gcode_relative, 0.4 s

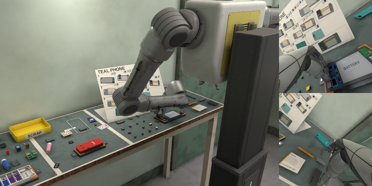R 370 -467 131, 0 0 -100, 100 -3 0, 104, tips 9 -10 133, 25 112 135, 7 113 135, -11 113 131. L 426 -88 17, 4 0 -100, -99 -10 -4, 0, tips 18 -41 122, 19 -61 123, 7 -47 76, -11 -44 68. Base. Camera -518 901 697, 69 -62 -37, -66 -75 2

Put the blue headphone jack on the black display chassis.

T2 G91 G1 X0.0 Y0.0 Z0.0 A0.0 B0.0 C0.0 S7.5
T2 M100 (thumb) -1.0 4.2 0.5
T2 M100 (index) -0.9 -5.1 0.6
